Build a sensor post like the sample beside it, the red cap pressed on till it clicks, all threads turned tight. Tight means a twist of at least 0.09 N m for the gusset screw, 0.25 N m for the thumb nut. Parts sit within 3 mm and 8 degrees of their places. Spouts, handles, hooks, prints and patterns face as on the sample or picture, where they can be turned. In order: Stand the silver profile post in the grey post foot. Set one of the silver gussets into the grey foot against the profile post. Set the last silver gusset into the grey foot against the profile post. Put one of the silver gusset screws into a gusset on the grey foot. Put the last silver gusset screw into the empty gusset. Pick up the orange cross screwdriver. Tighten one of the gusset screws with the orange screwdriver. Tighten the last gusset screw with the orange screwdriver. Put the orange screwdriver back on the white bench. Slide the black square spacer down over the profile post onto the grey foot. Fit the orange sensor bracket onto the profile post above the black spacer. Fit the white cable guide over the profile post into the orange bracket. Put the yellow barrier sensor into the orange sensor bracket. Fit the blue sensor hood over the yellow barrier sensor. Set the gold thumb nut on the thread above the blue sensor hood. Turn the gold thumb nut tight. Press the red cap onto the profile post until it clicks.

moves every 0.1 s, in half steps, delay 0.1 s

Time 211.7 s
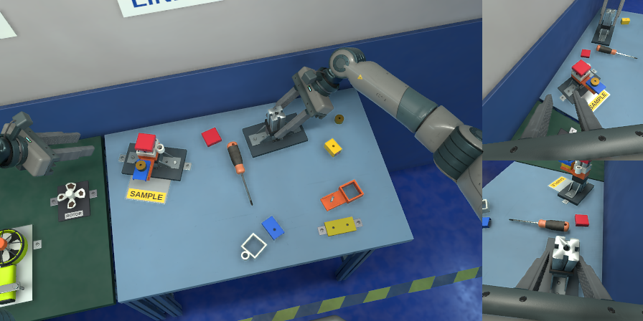C565 R515766400437574479468500595056e611708347 L400733370543577547574500433044e397672257

R506402499 L618518487498508504500
R524390501500506500500e532466518 L638520487498510504500
R546392505500510500500 L648522486498510504500
R581418511500520500500 L650522486498510502500
R613442516500528500500 L653522484498510502500
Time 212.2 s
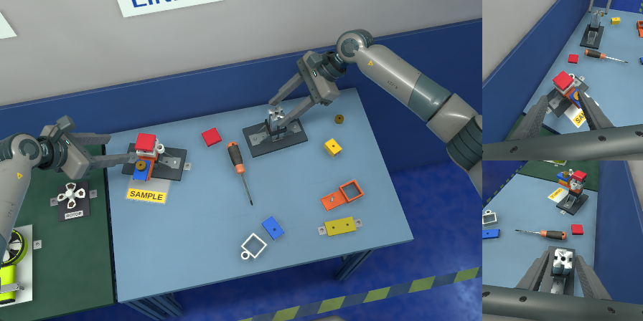C565 R517749400436575481470500596056e618702350 L422738369544579544570501429064e396671254

R635466519498534500500 L653522484498510502500
R645474522498536500500 L653522484498510504500
R647478522498536498500 L651522484498510504500e517506548
R647480522500536498500 L649524484498510504500e522504559
R647480522500536498500 L648522486498510502500e525502565
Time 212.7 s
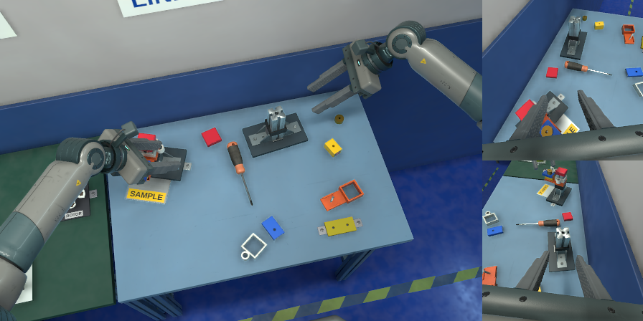C565 R542740404434575495492500600056e644702346 L452743366544580540566501424064e397672259

R648480522500536498500 L649524484498510502500
R648480522500536498500 L651522484498510502500
R648480522500536498500 L651522484498512504500
R648480522500538500500 L651522484498512504500
R645480522498536500500 L649524484498510504500
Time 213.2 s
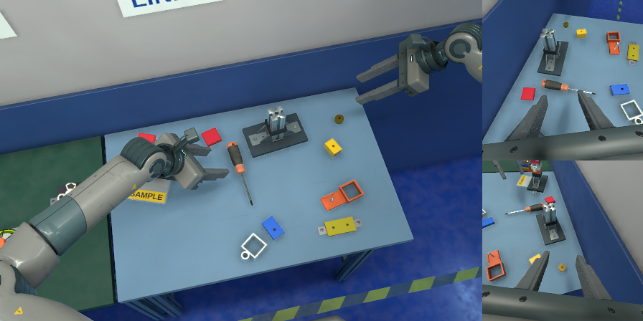C565 R571737409436576512517500598056e668699337 L481748363545582535560501420064e403673272

R627482518498532500500 L649524484498510502500e562522593
R599486513500524498500 L647524484498510502500e568522594
R562490507500516498500 L646524486498510504500e574524595
R532494503 L647524484498510504500e584528596
L647524484498510504500e589530592
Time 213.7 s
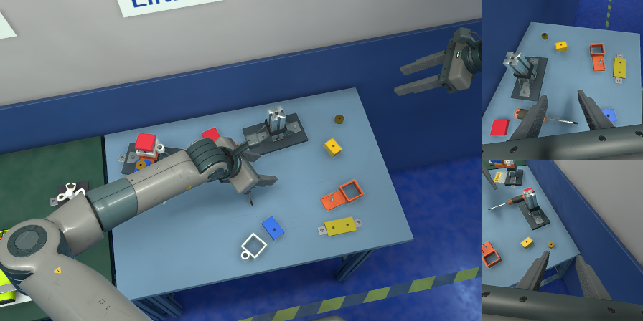C565 R595734413440576524537500593056e683695327 L511753361546584530554501416064e414677289

L647524484498510502500e597534589
L646524486498510502500e603534586
L646522486498510502500e610532582
L645524483498510504500e616534577
L643526483498508504500e621532571
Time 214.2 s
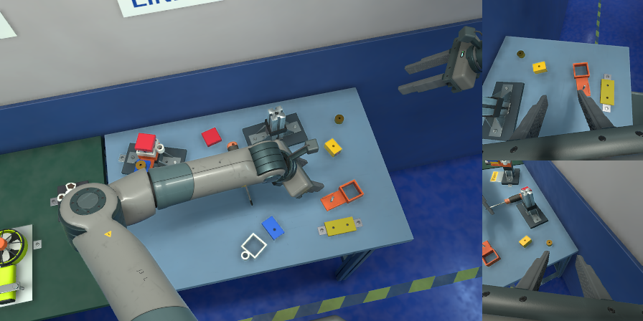C565 R596734413441577525539500592056e684695327 L540758359545585525548500412064e433683307

L628536486498508504500e611538556
L606546487e598542541
L568550489e566540521
L535546494500502500500
L512532497
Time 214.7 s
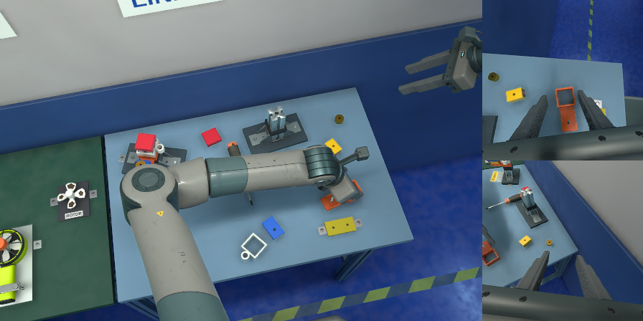C565 R597734413441577525539500592056e684695327 L564766356545587521544500410064e454690318

L502518496
hold
hold
L498500498
hold
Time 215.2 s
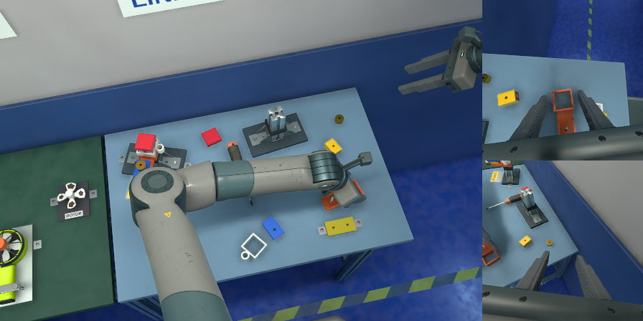C565 R596734413441577525538500592056e684695327 L566770356545587521543500410064e456693318

hold
hold
hold
R496498498 L496498498
R494498497 L494500497
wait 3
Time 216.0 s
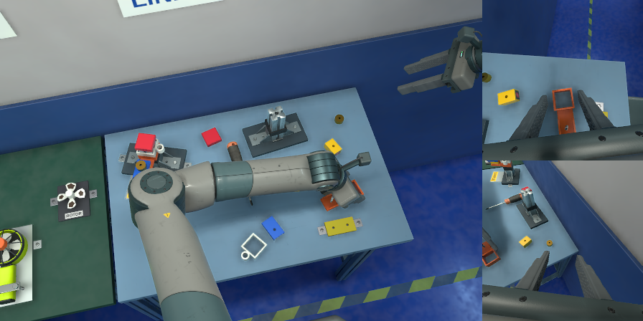C565 R596734413441577525538500592056e683695327 L566771356545587521543500410064e456694318

hold
L500514498
L500530498
L500542498
L498542498
L498530498
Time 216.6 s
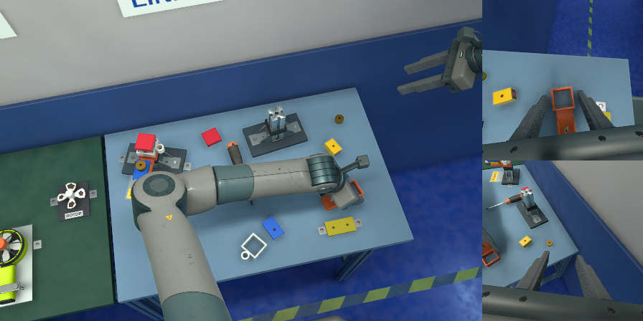C565 R596734413441577525538500592056e683695327 L566775356545587521543499410064e456696317

hold
hold
hold
hold
L498498498502500500478
hold
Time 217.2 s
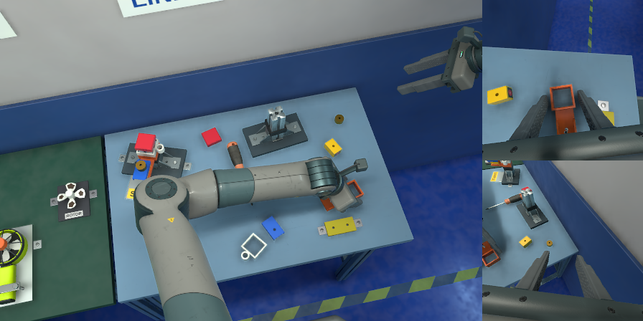C565 R596734413441577525538500592056e683695327 L566779356545587521543500410064e457699316

hold
hold
hold
L498498498500500498495
hold
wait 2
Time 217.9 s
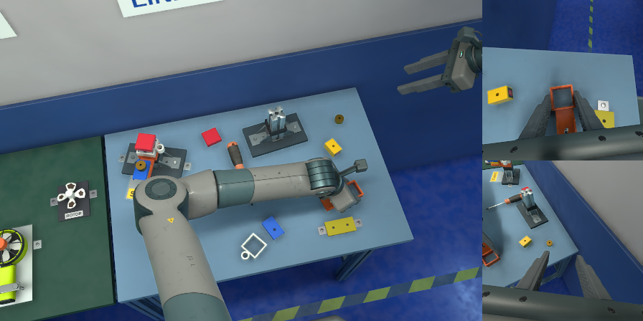C565 R596734413441577525538500592056e683695327 L566779356545587522543500410046e457699316

L498486498500494500500
L498470500500488500500
L498446502500478500500
L496428504500470500500e499478508
L491418507500462500500e499474510
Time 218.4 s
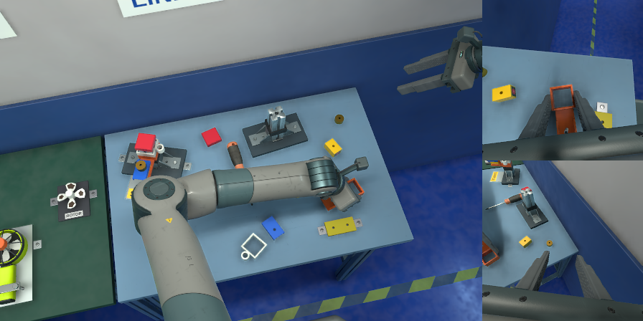C565 R596734414441577525538500592056e683695327 L565775356544587524548500412046e456698316

L482414514500458500500e499470510
L469420527500454500500e497474508
L456426539500452500500e491474505
L444438550502452500500e490476503
L435446557502452500500e484478500
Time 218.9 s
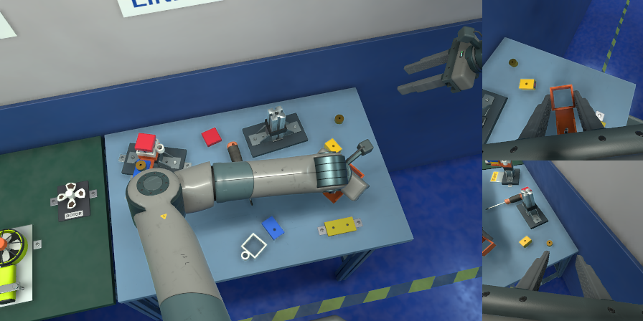C565 R596734413441577525538500592056e683695327 L561759360535587535571500430046e455693318

L427452565502452500500e486476500
L422456570500450500500
L420458572500450500500
L418460570500452500500
L418460570502452500500
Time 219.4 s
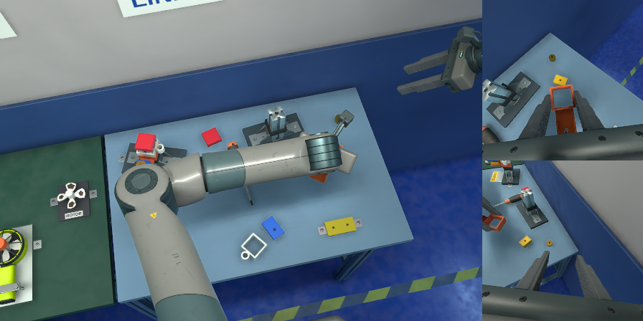C565 R596734413441577525538500592056e683695327 L548750373522587545590499457046e452689317

L418460570502452500500
L418460570502452500500
L418460568500450502500e507472511
L418458568500450500500e507470511
L420460566500452500500
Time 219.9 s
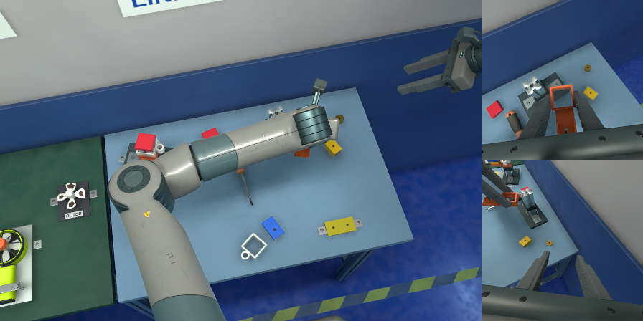C565 R596734413441577525538500592056e683695327 L531743388506587550599500489046e451685318

L427474559500452500500
L437492547500452500500
L454516531502458502500
L472532515502464502500
L485532504
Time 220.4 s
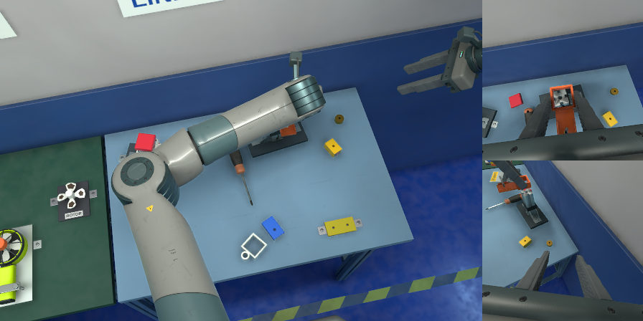C565 R596734413441577525538500592056e683695327 L518739400490587548598499522046e454681320

L496520500502488500500
L496508498
hold
hold
hold
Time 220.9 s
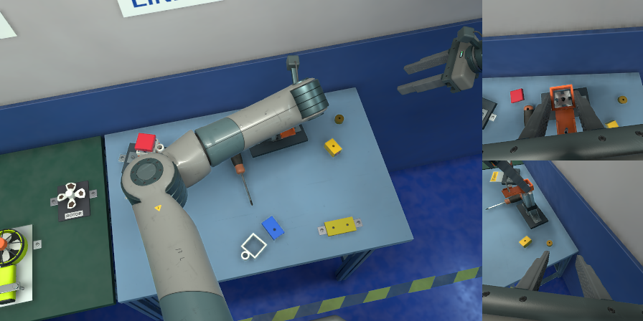C565 R596734413441577525538500592056e683695327 L516744400484586548595500532046e456684321

hold
L498502498
L498506498
L498510498498500500500
L498510498
L500510496
L500510496
